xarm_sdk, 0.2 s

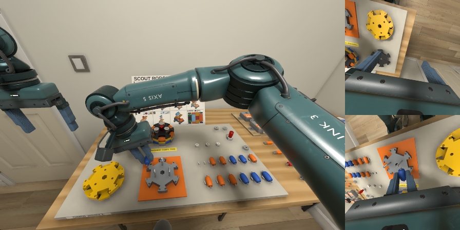R 361 61 115, -1 -31 -95, 0 95 -31, 19. L 402 322 222, 0 0 -100, 0 100 0, 110. Base. Head -4 32. Camera 118 -6 426, 84 -6 -53, -7 -100 0
right.set_servo_cartesian([360.9, 60.6, 115.1, -161.7, -0.6, 179.9])
right.set_gripper_position(143)
left.set_servo_cartesian([401.9, 322.1, 221.8, 180.0, 0.0, -179.9])
left.set_gripper_position(850)
base.move(0.0, 0.0, 0.0)
head.move(-4.0, 32.2)

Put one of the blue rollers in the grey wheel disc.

right.set_servo_cartesian([358.1, 80.7, 85.2, -160.0, -0.2, 179.9])
right.set_gripper_position(75)
left.set_servo_cartesian([402.0, 321.9, 221.8, 180.0, 0.0, -179.9])
base.move(-0.2, 0.0, 0.0)
head.move(-3.9, 32.3)
